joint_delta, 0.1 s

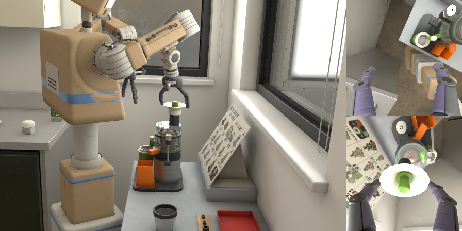R joints 116 -2 -112 95 -55 6 61, 418 9 1127, 27 21 -94, -62 78 0, 105, tips 0 -61 147, 0 60 147. L joints 121 38 -116 130 -70 14 -91, 306 258 1111, 0 0 -100, 0 -100 0, 126, tips 0 75 146, 0 -74 147. Torso joints 648. Base. Camera -460 -1454 1525, 49 83 -26, 86 -50 4

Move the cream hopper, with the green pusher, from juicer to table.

R536508520498484540499486t500507501i500491502 B500500500
